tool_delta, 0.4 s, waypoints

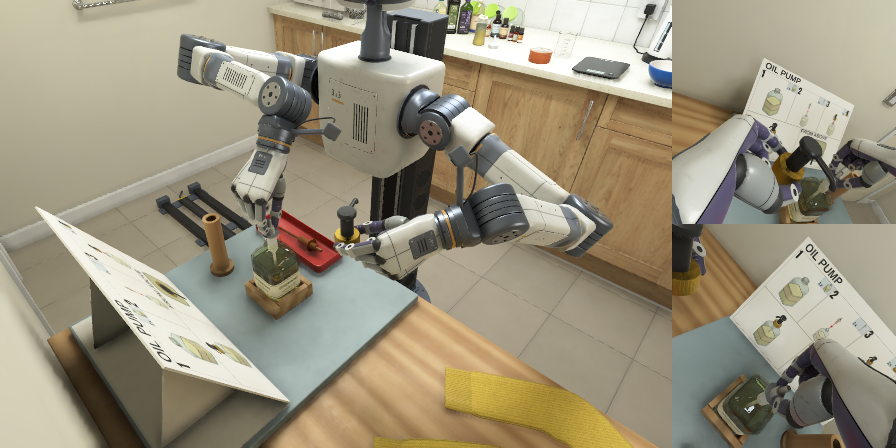R -124 478 610, 0 100 -1, -45 -1 -89, 3, tips 15 34 124, 16 59 126, 7 46 63, -10 42 56, -22 41 51. L 19 429 515, -75 39 53, 58 0 82, 21, tips 14 -22 124, 15 -70 125, 6 -45 62, -10 -43 56, -22 -42 51. Base. Camera 678, 0 61 79, 100 1 0

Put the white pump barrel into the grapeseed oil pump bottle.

R500500516501500500507t500494500i500506500m500499501r500499501l500500500 L500500500500499500484t501484497i502517496m500501501r501500500l501501501 B500499500
